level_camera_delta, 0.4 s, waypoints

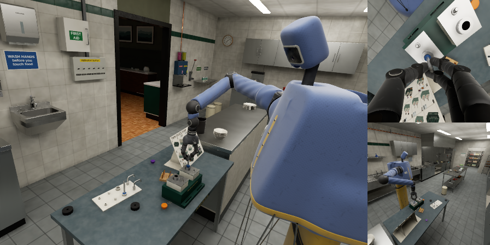R 90 692 1233, -2 100 2, -97 -2 -22, 0, tips 0 -10 175, 15 11 178, -15 1 174. Base. Camera 921, 3 34 94, 100 -8 0

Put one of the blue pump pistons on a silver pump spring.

R505504508492500506501t500513494i500481491m500496497 B500500500
